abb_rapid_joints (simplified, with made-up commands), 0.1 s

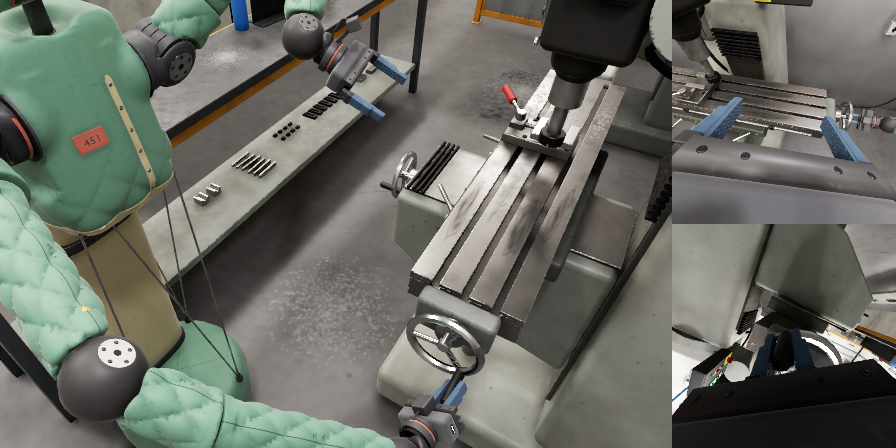R joints 80 18 -119 53 28 51 18, 999 42 1038, 12 98 -15, -79 0 -61, 22. L joints -19 127 26 141 44 -64 93, 666 326 1453, 87 19 -45, 11 -97 -20, 110. Torso joints 886. Camera 1060 -488 1958, -39 60 -69, 84 54 0
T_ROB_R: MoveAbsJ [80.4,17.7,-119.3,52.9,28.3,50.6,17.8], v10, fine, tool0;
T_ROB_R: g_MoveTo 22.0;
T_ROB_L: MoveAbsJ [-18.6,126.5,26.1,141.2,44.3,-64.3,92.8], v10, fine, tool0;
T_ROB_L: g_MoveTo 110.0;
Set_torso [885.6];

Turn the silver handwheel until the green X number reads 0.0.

T_ROB_R: MoveAbsJ [81.8,17.8,-122.7,55.2,29.4,51.4,32.0], v150, fine, tool0;
T_ROB_R: g_MoveTo 0.0;
